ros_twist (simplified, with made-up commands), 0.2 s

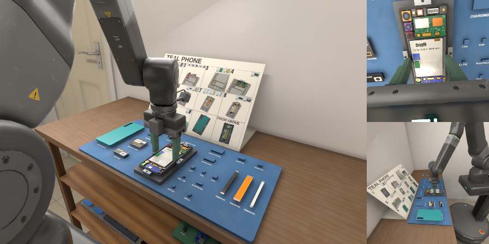R 465 59 48, 0 0 -100, -10 -99 0, 63. Camera 44 -223 384, 80 43 -43, 48 -88 1

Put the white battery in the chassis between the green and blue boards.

twist: {linear: {x: 0.000, y: -0.085, z: 0.023}, angular: {x: -0.01, y: -0.02, z: 0.00}}
gripper: {position: 0.023}
